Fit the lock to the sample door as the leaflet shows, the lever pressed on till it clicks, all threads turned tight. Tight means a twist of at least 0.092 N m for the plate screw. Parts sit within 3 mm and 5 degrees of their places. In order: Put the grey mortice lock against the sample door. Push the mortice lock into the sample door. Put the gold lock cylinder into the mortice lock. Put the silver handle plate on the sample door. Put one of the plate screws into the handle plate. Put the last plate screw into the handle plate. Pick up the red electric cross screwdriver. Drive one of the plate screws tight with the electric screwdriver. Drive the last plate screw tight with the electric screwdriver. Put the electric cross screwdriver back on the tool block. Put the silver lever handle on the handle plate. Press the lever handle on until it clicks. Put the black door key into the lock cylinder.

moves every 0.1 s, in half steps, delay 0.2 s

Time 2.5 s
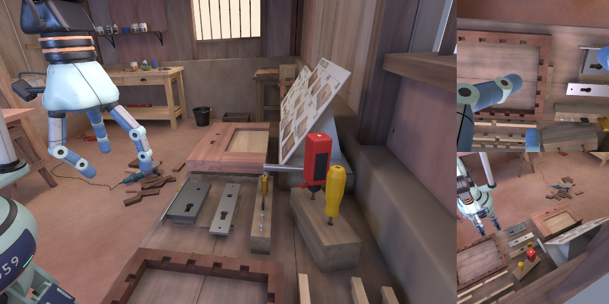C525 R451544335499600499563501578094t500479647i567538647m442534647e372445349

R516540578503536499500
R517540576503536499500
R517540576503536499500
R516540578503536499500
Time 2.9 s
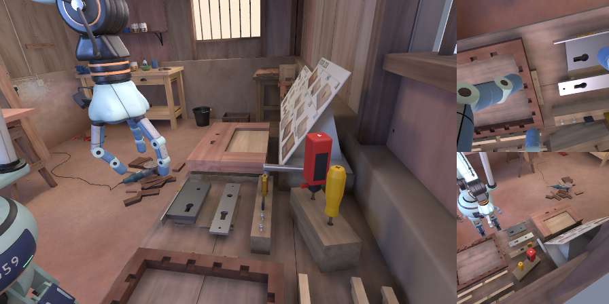C525 R454553352500600500582501558094t500479647i567538647m442534647e378446351

R516540578502534501500
R519540577500536500500
R519540577501536498500
R516538573503534499500
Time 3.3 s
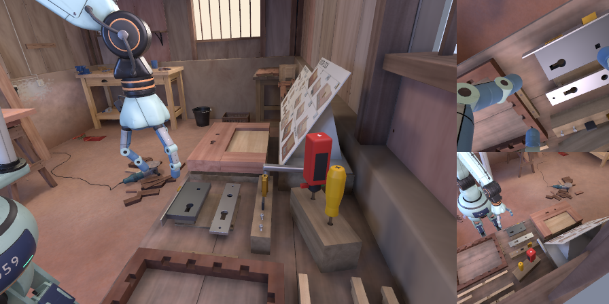C525 R458562369499600500594501533094t500479647i567538647m442534647e386450355

R514538568503532499500
R513540559503528499500
R510544549502522501500
R508546533500516500500
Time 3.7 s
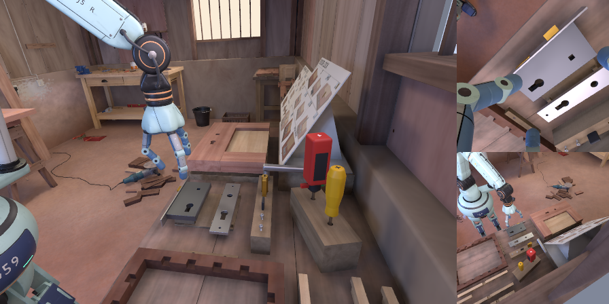C525 R462571385500600500600500509094t500479647i567538647m442534647e395455362

R504548517
R500542504
R500534500
R500520500
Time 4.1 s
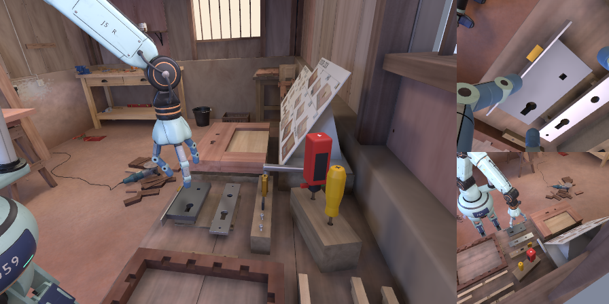C525 R463581391500600499600500499094t500479647i567538647m442534647e402460367

R498508499
hold
hold
R501502498
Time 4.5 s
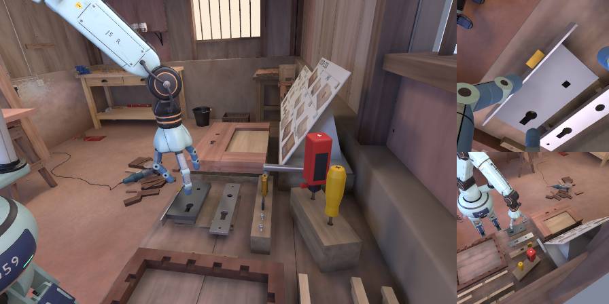C525 R463585391500600500600500499094t500479647i567538647m442534647e405462367

R502512494
R501522492
R501526492
R500524496
R501520498501500498500
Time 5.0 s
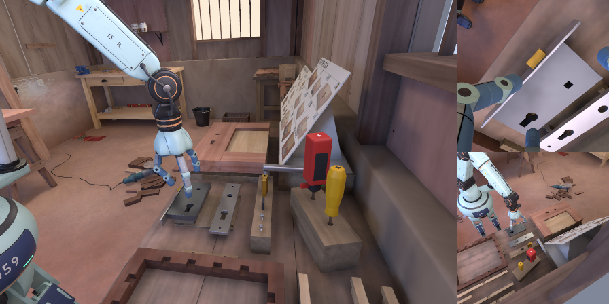C525 R463586390500600500600500499094t500479647i567538647m442534647e406463367

R500518500
R500516500
R498514499
R500512500
